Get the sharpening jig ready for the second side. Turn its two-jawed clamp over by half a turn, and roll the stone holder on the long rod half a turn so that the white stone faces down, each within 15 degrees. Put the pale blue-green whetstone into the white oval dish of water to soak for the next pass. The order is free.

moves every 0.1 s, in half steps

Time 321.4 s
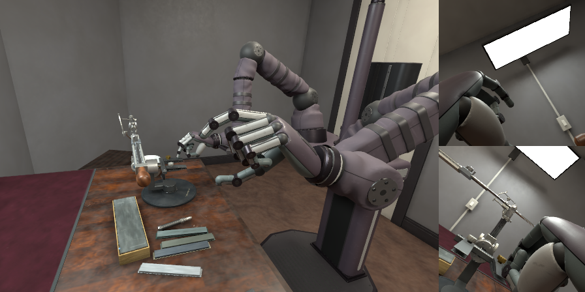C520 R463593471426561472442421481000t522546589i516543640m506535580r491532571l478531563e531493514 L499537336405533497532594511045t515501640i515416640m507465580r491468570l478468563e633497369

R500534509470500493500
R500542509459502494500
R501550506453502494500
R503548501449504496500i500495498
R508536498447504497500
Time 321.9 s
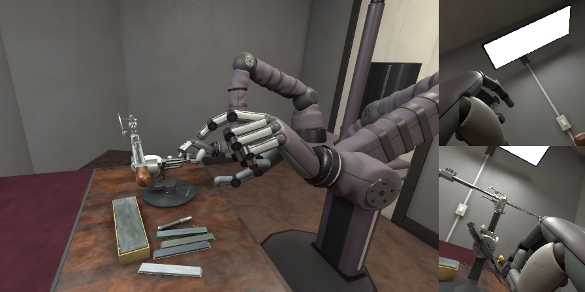C520 R463600471427553457439421504000t522546589i515543641m506535580r491532571l478531563e525503516 L499537336406533497532594511045t515501640i515416640m507465580r491468570l478468563e633497368

R513530494447506497500i500498499
R513530491447506497500i500498499
R512528488448508499500
R512524483448508499500i500498499
R513522480447510497500
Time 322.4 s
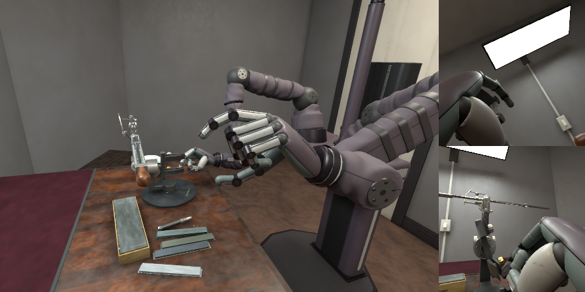C520 R465605468426537444438429534000t522546589i516542641m506535580r491532571l478531563e519517518 L499537336406533497532594511045t515501640i515416640m507465580r491468570l478468563e633497369

R512518479449510496500
R513516476448510494500
R512512474448512494500
R513508471450512493500i500499499
R513502471450514493500
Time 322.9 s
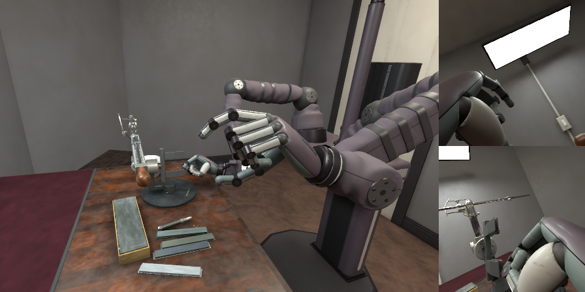C520 R467607462423520440439449561000t522546589i516542640m506535580r491532571l478531563e517530518 L499537336406533497532594511045t515501640i515416640m507465580r491468570l478468563e633497369

R513498471451512491500
R512494474450510489500
R510490475451506486500
R510486475450502485500i499500500
R509482478453500485500
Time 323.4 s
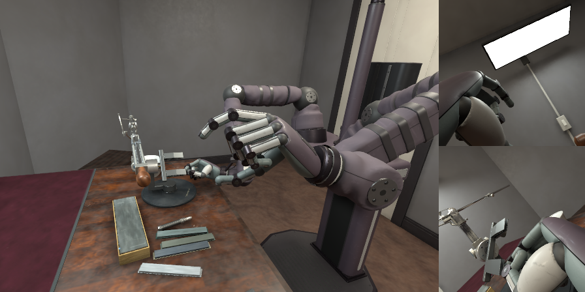C520 R469605456421507440440478577000t522546589i516542640m506535580r491532571l478531563e516536520 L499537336406533497532594511045t515501640i515416640m507465580r491468570l478468563e633497369

R508478480463500489500
R508476485477500494500i500500501
R505478488
R505482493
R511490499
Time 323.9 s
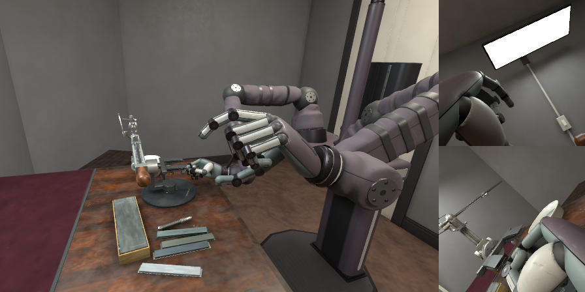C520 R470601453421502439439491579000t522546589i516542641m506535580r491532571l478531563e516536522 L499537336406533497532594511045t515501640i515416640m507465580r491468570l478468563e633497369

R519496506i500501500
R533500513
R544502516
R550504520
R550500520503498501500
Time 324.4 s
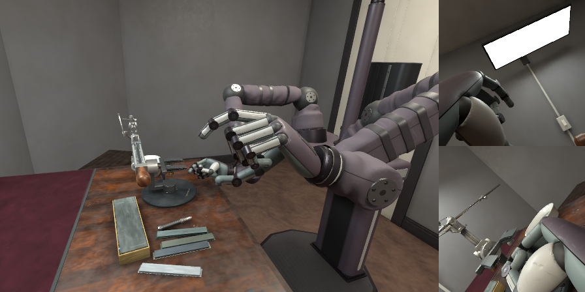C520 R477601456421502439439491579000t522546589i516543641m506535580r491532571l478531563e516536521 L499537336406533497532594511045t515501640i515416640m507465580r491468570l478468563e633497369

R535482521514490506500
R516458519529480514500
R499436521545472523500
R490422521554466529500
R484414521560462531500
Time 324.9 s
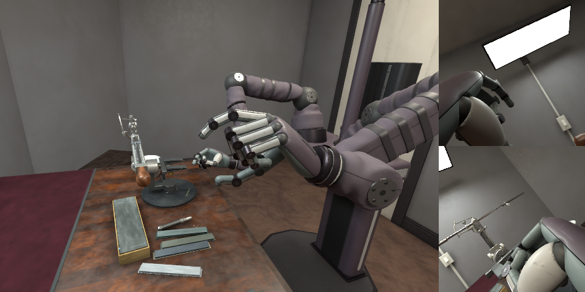C520 R480592459431509428430465563000t522546589i516543641m506535580r491532571l478531563e517523522 L499537336405533497532594511045t515501640i515416640m507465580r491468570l478468563e633497369

R480414523562460532500
R471420523563460533500
R459430520563458533500
R442444518563458533500
R426458517563460533500
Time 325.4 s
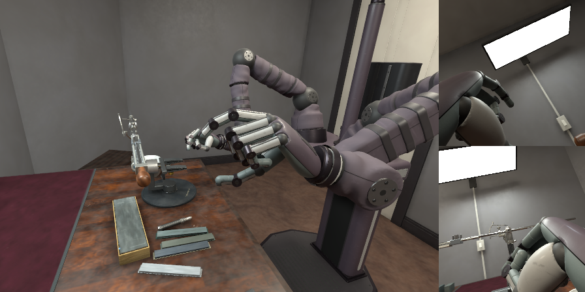C520 R473579461449528419431431519000t522546589i516543641m506535580r491532571l478531563e525499526 L499537336405533497532594511045t515501640i515416640m507465580r491468570l478468563e633497369

R409472518563460533500
R396482516565460533500
R387490516565460533500
R385492512565460533500
R384496508562460532500e494516487
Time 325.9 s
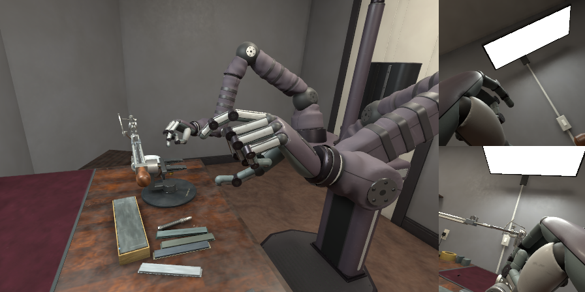C520 R452578463462552424451419469000t522546589i516543641m506535580r491532571l478531563e529492529 L499537336406533497532594511045t515501640i515416640m507465580r491468570l478468563e633497369

R388500499560462531500
R403508485547470523500
R423512471533480517500
R450516467
R472512469
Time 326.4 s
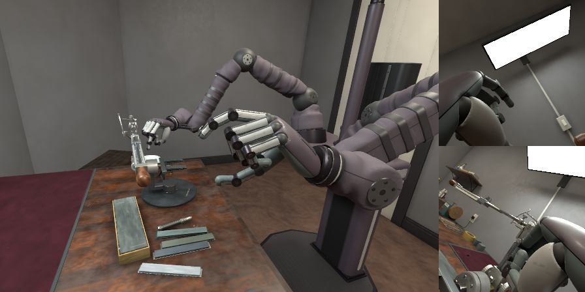C520 R436581459466567434469425441000t522546589i516543641m506535580r491532571l478531563e526499525 L499537336406533497532594511045t515501640i515416640m507465580r491468570l478468563e633497369

R487508482
hold
hold
R502500499500500500500
hold
R503498501
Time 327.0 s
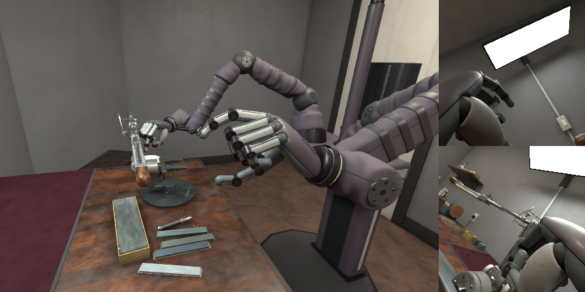C520 R435581457466567434470425441000t522546589i516543641m506535580r491532571l478531563e525501523 L499537336406533497532594511045t515501640i515416640m507465580r491468570l478468563e633497369

hold
hold
R498502496
R495506489
R490512480
R487514478
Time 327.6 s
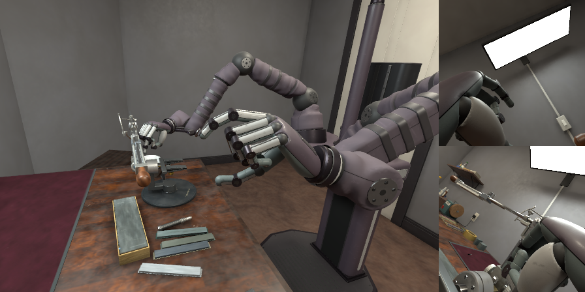C520 R434583455466567434470426441000t522546589i516543641m506535580r491532571l478531563e524502522 L499537336406533497532594511045t515501640i515416640m507465580r491468570l478468563e633497369

R488512479
R492512484
R496518491
R498528496
R500532500
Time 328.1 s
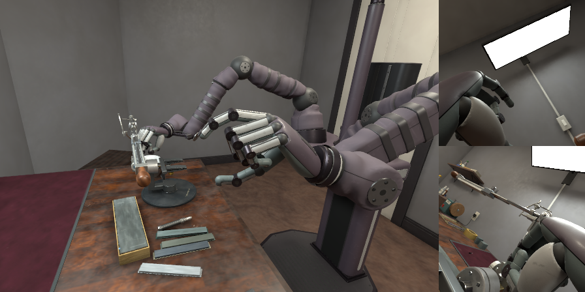C520 R432587452466567434470426441000t522546589i516543641m506535580r491532571l478531563e523507520 L499537336406533497532594511045t515501640i515416640m507465580r491468570l478468563e633497369

R501530502500502500500
R504522503500512500500i500499499
R506520499502526499500
R507516496501544497500i500497499
R508516494503560496500i500496499e532460442
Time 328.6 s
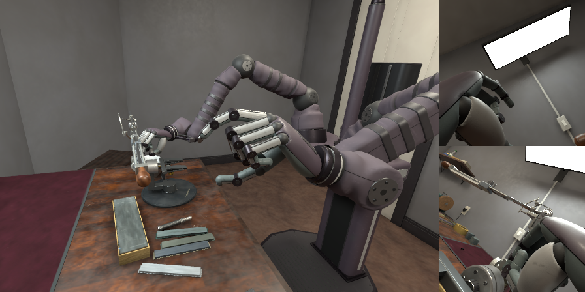C520 R432588452456565439462424447000t522546589i515545641m506535580r491532570l478531563e524505518 L499537336405533497532594511045t515501640i515416640m507465580r491468570l478468563e633497369

R510516493503570496500i500496499
R510518493503576496500
R510518493503578496500i500497499
R510518493503580496500
R510518493502580495500i500498500
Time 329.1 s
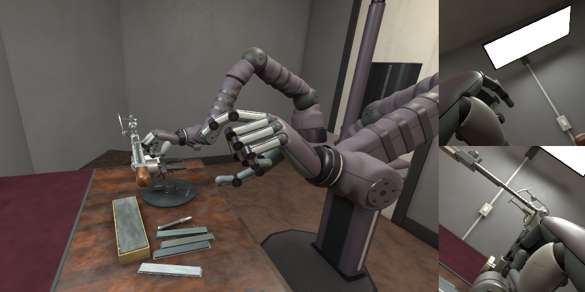C520 R432588451431565467441424472000t522546589i516542640m506535580r491532571l478531563e532499503 L499537336405533497532594511045t515501640i515416640m507465580r491468570l478468563e633497368

R509518491502580495500
R506518490502578495500
R504520489502578495500
R502520490500578496500
R501520488499576494500
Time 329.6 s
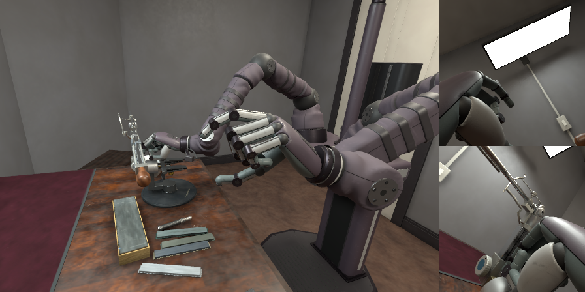C520 R433587450424565507436424506000t522546589i515543641m506535580r491532571l478531563e538504488 L499537336405533497532594511045t515501640i515416640m507465580r491468570l478468563e633497368

R500520491499566494500
R500518496499554494500
R498508501499534494500
R500496504
R499484507i501495498
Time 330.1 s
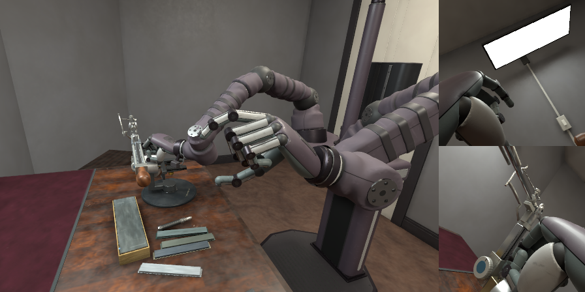C520 R433587450431566528438425525000t522546589i515544641m506535580r491532571l478531563e538516483 L499537336406533497532594511045t515501640i515416640m507465580r491468570l478468563e633497369

R501474506499500498500i501495498
R502476508500486500500
R504480507500466500500i500499499
R503488514501438502500i500502501
R503494521500418500500
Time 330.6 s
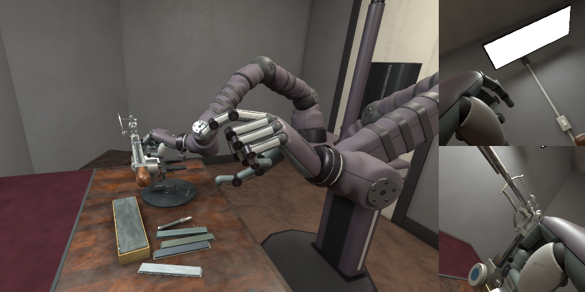C520 R432584450426566513435425511000t522546589i516540640m506535580r491532571l478531563e539507486 L499537336406533497532594511045t515501640i515416640m507465580r491468570l478468563e633497369

R504500522500408500500
R504502522499408498500i499503501
R503504521500412496500
R501504520500414496500
R501502515499414498500
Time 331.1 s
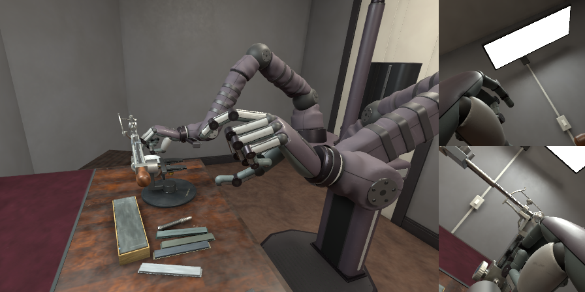C520 R432584452432567469440426472000t522546589i515543641m506535580r491532571l478531563e536495499 L499537336406533497532594511045t515501640i515416640m507465580r491468570l478468563e633497369

R498502514499414498500
R495500513497414499500e445534596
R493498512498418501500e447548586
R495500512498426501500
R496502511500440500500
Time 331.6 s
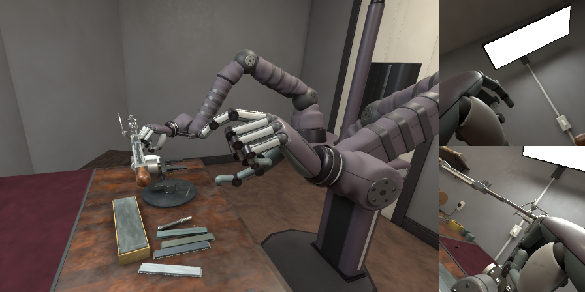C520 R432584452458567439462426444000t522546589i515543641m506535580r491532571l478531563e526500517 L499537336406533497532594511045t515501640i515416640m507465580r491468570l478468563e633497369

hold
hold
R502496504498492501500
R501496502
hold
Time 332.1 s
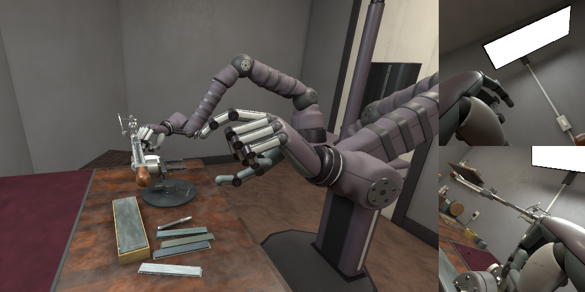C520 R433584452466567434469426440000t522546589i515543641m506535580r491532571l478531563e523505521 L499537336406533497532594511045t515501640i515416640m507465580r491468570l478468563e633497369

hold
R501512502
R501526502
R501534502
R501530502498502501500
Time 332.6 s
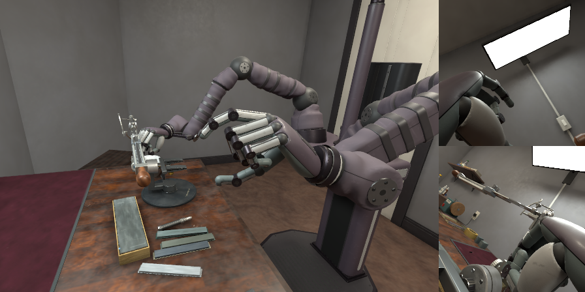C520 R432587452466567434470425441000t522546589i515544641m506535580r491532571l478531563e522507521 L499537336406533497532594511045t515501640i515416640m507465580r491468570l478468563e633497369

R504522503500512500500i500499500
R504518500499526498500
R505516497501544497500i501497499
R508516494501560497500i501496498
R510516493503570496500i500496498e539464425
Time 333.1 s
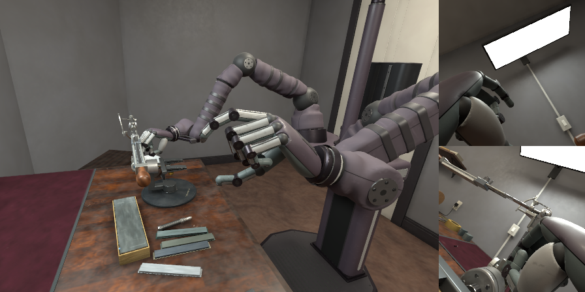C520 R432588452450565442457424451000t522546589i516543641m506535580r491532570l478531563e525503517 L499537336405533497532594511045t515501640i515416640m507465580r491468570l478468563e633497369

R512518492503576496500e543472412
R510518493504578496500i500497499
R510518493504580496500
R510518493503580496500
R509518491502580495500i500497500
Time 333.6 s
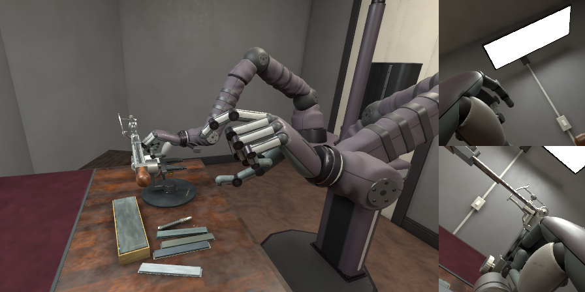C520 R433588451428565475439424479000t522546589i516543640m506535580r491532571l478531563e534499500 L499537336405533497532594511045t515501640i515416640m507465580r491468570l478468563e633497369

R506518490502578495500i500497500
R504518489502578495500
R502520490500578496500
R500520491499578494500
R500520491499568494500i500498499
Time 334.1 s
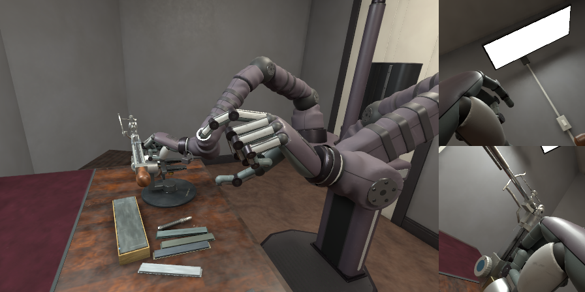C520 R433587450425565514437424513000t522546589i515542641m506535580r491532571l478531563e538507487 L499537336406533497532594511045t515501640i515416640m507465580r491468570l478468563e633497369

R500520496499554494500
R500510500499534494500
R500496504
R501484506i501495498
R504474504
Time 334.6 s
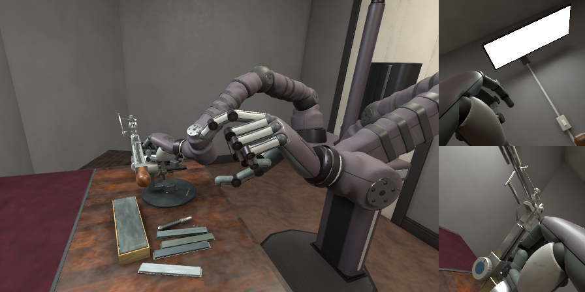C520 R433587450431567528438425525000t522546589i516542641m506535580r491532571l478531563e537516483 L499537336406533497532594511045t515501640i515416640m507465580r491468570l478468563e633497369

R515468499
R530462489i500499499
R554456482500496500500i500502501
R571448481500492500500
R582442482500488500500
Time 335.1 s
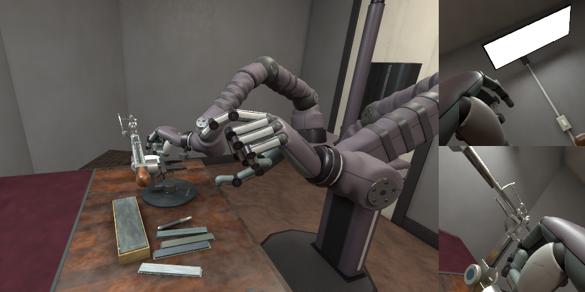C520 R441579447430567526438426523000t522546589i516541641m506535580r491532571l478531563e541507484 L499537336406533497532594511045t515501640i515416640m507465580r491468570l478468563e633497369

R584440485500484500500i499501500
R579446488500484500500
R567454491500486500500
R551466495500490500500i500501500
R534476497500492500500
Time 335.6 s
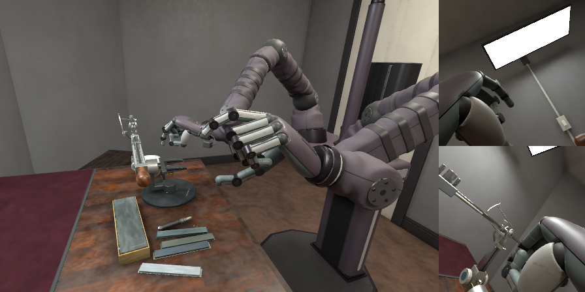C520 R455570445428567520436425517000t522546589i516542640m506535580r491532571l478531563e548492487 L499537336405533497532594511045t515501640i515416640m507465580r491468570l478468563e633497369

R520486499
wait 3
R502498504
hold
hold
Rt500500509i499510503
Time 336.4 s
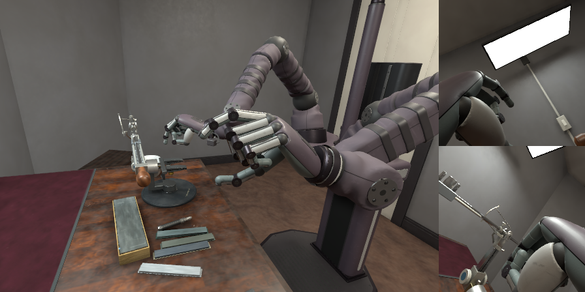C520 R456569445428567518435425516000t522546590i516543640m506535580r491532571l478531563e550490488 L499537336406533497532594511045t515501640i515416640m507465580r491468570l478468563e633497369

Rt499489533i497532505
Rt496460549i497552503
Rt494439537i499550498
Rt494444513i501534495
Ri502516496
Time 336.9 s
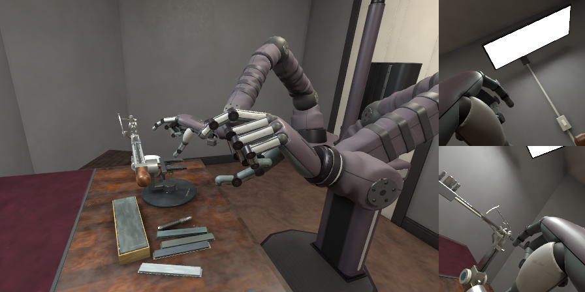C520 R456569445428567519435425516073t516483640i514606642m506535580r491532571l478531563e550490488 L499537336406533497532594511045t515501640i515416640m507465580r491468570l478468563e633497369

Rt499488496
hold
hold
R504502498503494496500t499506502i500495500
R506508490506486495500t499519502i500488500
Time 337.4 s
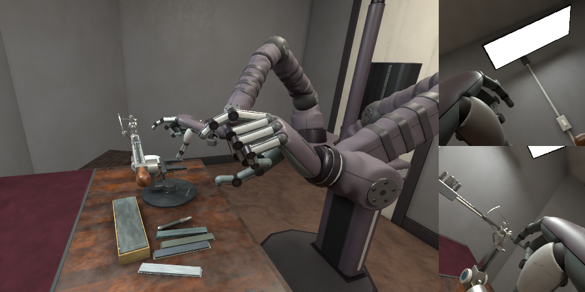C520 R456569444428567518435426515076t515480639i515606641m506535580r491532571l478531563e550490488 L499537336406533497532594511045t515501640i515416640m507465580r491468570l478468563e633497369

R512516479513470491500t500518502i501488500
R517524467521458488500t500513500i500488500
R521530461526446485500t500508497i500488500
R523534455528442484500t500511489i500488497
R523536453529438481500t500510486i500488491
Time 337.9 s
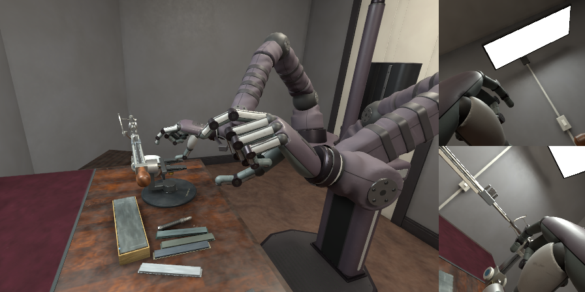C520 R460575436430571507429432482040t515505632i515584638m506535580r491532571l478531563e551486490 L499537336406533497532594511045t515501640i515416640m507465580r491468570l478468563e633497369

R523536451529438481500t500509486i500486483
R523536451531436480500t500512492i500489486
R523536451531436480500t500505496i500490492
R523536451531436480500t500503499i500497499
R523534451529436481500t500501499i500498499
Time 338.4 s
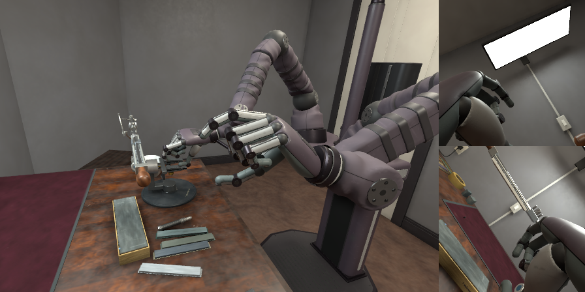C520 R465583425440580495438449440022t515515622i515569623m506535580r491532571l478531563e550484494 L499537336406533497532594511045t515501640i515416640m507465580r491468570l478468563e633497369

R520534450529436481500t500509499i501492497m500500497r500500497l500501498
R520534450529436481500t500502500i500498499m500500499r500500499l500501500
R519536448529436481500t500506499i501492498m500500498r500500498l500500498
R521536447529436481500t500498501i499502502m500500502r500500502l500499501
R519540448529438481500t500501500i500497500m501500500r500501500l500500499
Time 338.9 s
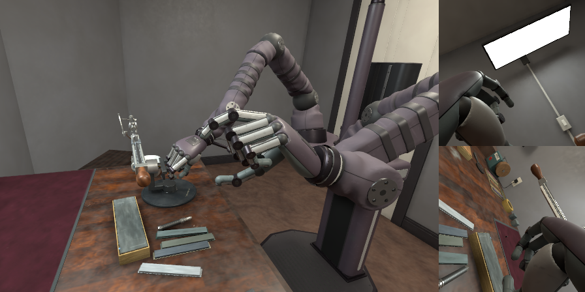C520 R469591414454588489467471410014t515520621i516563622m506535579r491532569l478531562e547486495 L499537336406533497532594511045t515501640i515416640m507465580r491468570l478468563e633497369

R521542447531438480500t500497501i499504502m500500502r500500501l500500501
R518546446531438480500t500498500m500500501l500500501
R519552448531436480500
R519568448529438481500
R517582454525442483500
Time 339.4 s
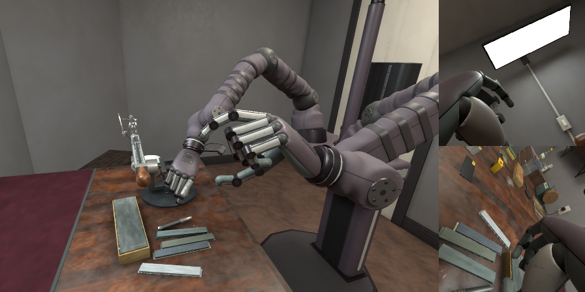C520 R474602403470595493506494400017t515518621i515566623m506535580r491532570l478532563e540499490 L499537336406533497532594511045t515501640i515416640m507465580r491468570l478468563e633497369

R514596469519458488500
R508598485
R504582496
R504560500
R503534501
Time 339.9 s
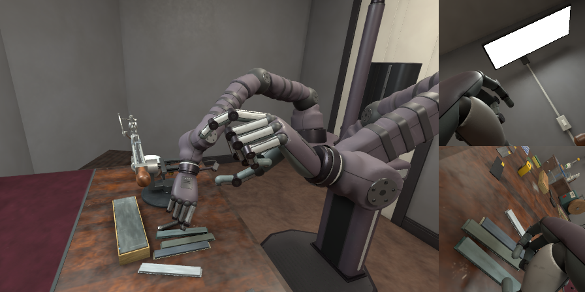C520 R475619400474596495520500402017t515518621i515566623m506535580r491532570l478532563e536517485 L499537336406533497532594511045t515501640i515416640m507465580r491468570l478468563e633497369

hold
R501504502500500500500
hold
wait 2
R504500503
R501506502
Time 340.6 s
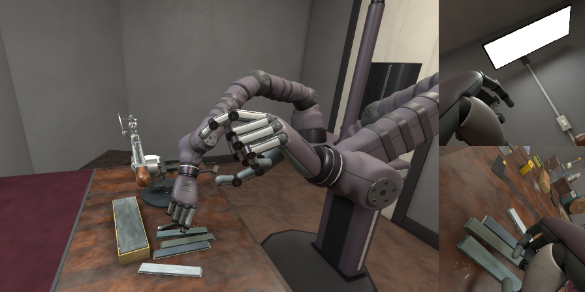C520 R475620400474597495520500402017t515518621i515566623m506535580r491532570l478532563e535519484 L499537336406533497532594511045t515501640i515416640m507465580r491468570l478468563e633497369

R501510502
R501512502
R502512504
R502514504e502516490
R501514502
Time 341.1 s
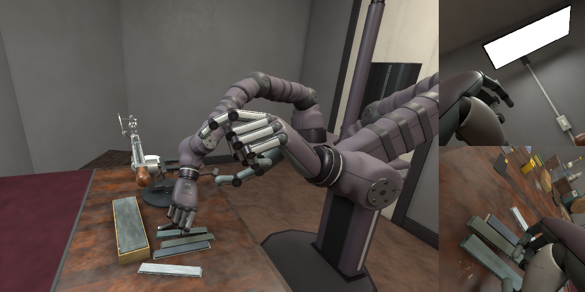C520 R476623400474597495520500402017t515518621i515566623m506535580r491532570l478532563e535521484 L499537336406533497532594511045t515501640i515416640m507465580r491468570l478468563e633497369

R501514502
R503512501
R502514504
R502514504
R501514502
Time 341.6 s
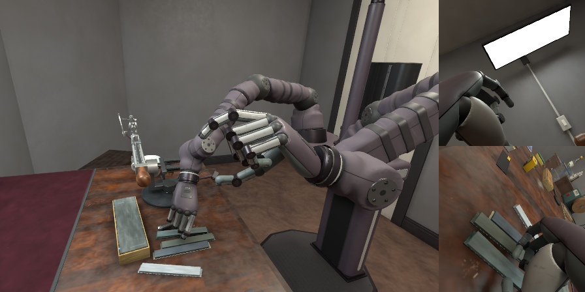C520 R476626400474597495520500402017t515518621i515566623m506535580r491532570l478532563e535523483 L499537336406533497532594511045t515501640i515416640m507465580r491468570l478468563e633497369

R501512502
R501514502
R502496504
R502496504
Ri500502502
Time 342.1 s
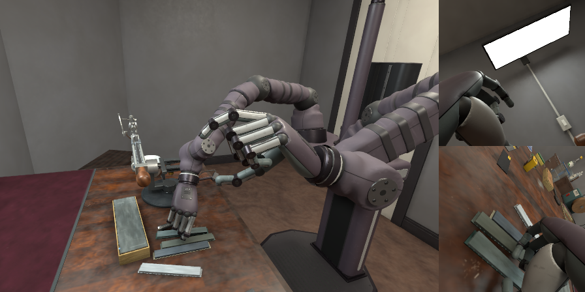C520 R475627400474597495520500402017t515518621i515565622m506535580r491532570l478532563e535524483 L499537336406533497532594511045t515501640i515416640m507465580r491468570l478468563e633497369

hold
hold
Ri499502501
Rt501505500i500495500
R501500502
Ri501495500
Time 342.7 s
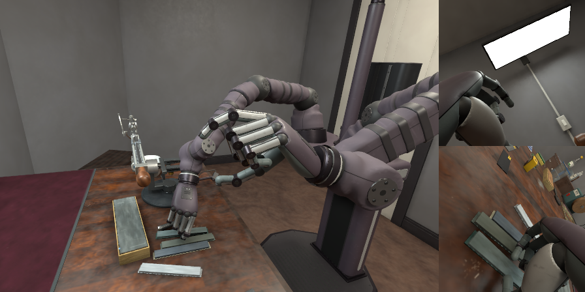C520 R476627400474597495520500402011t516522622i516562623m507535580r491532570l478532563e535524483 L499537336406533497532594511045t515501640i515416640m507465580r491468570l478468563e633497369

Ri501495500
Rt500502500i500495500
Rt500502500i500498500
Ri500501499
Rt500501499i500497498m500500499l500500499
Rt500502499i501495498m500500496r500500496l500500497
hold
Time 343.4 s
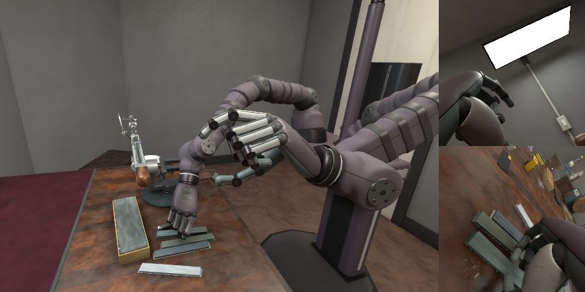C520 R475627400474597495520500402008t516524621i516559623m507535578r491532569l478532561e535524483 L499537336406533497532594511045t515501640i515416640m507465580r491468570l478468563e633497369

Ri501494498m500500496r500500496l500500497
Rm500500496r500501496l500501497
Ri501495498m500500496l500501497
Rm500500496r500501497l500501497
R504498504m500500496r500501497l500501497
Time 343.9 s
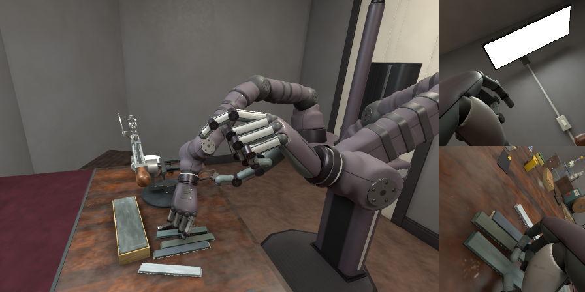C520 R475627400474597495520500402008t516524622i516558623m507535572r491533562l478533556e535524483 L499537336406533497532594511045t515501640i515416640m507465580r491468570l478468563e633497369

R508496507500498500500
R518496514500496500500m500501498r500502498l499501498
R528496520500494500500
R538496528500492500500
R548496534500490500500
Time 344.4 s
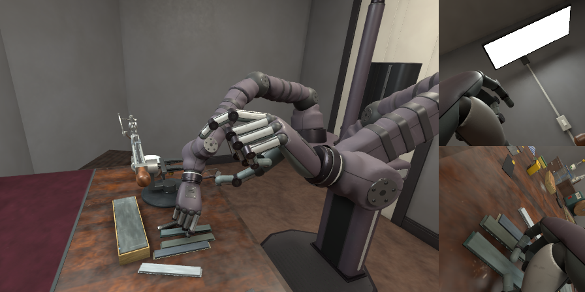C520 R479626402474596495523501403008t516524622i517558623m507536568r491536559l477534553e534520485 L499537336406533497532594511045t515501640i515416640m507465580r491468570l478468563e633497369

R553496539499488498500
R558496541499488498500
R555498540500488500500
R552498537500488500500
R544498530500490500500
